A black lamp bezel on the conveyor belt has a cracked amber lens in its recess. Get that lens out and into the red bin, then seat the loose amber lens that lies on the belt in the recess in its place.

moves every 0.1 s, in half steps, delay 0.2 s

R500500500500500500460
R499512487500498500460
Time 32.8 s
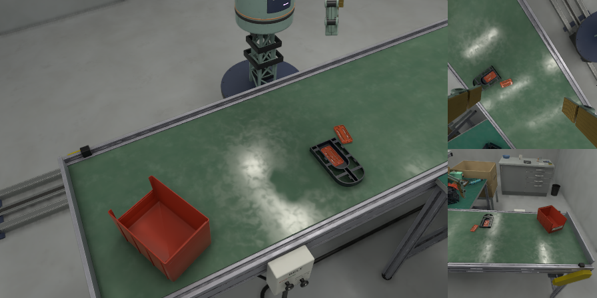C549 R578655504511599487530510595176e557489599

R500530470498496501460
R499554446493490505460
R499568431486482508460
R499576425481476512460
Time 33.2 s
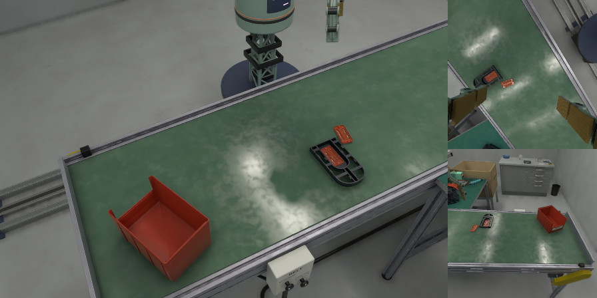C549 R578663496509598485524513596136e558493592

R499578425482474519460
R502572428483474522467
R503566429484476524500
R501564435487478525500
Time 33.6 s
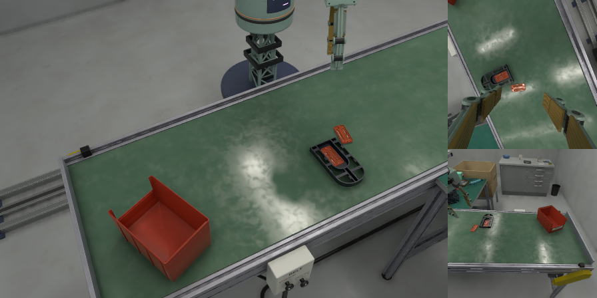C549 R578679481501597476504523597081e563505577

R503564434490478528500
R502566432495478530500
R503564429499478533500
R503564429503480533500
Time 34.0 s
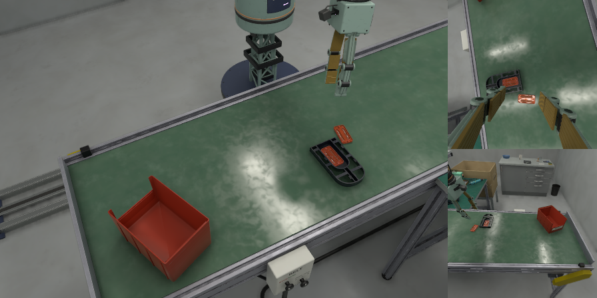C549 R578693467487595473483525595081e571518564

R502566432508480534500
R503568434511480532500
R501570436514482529500
R501572441515484526500
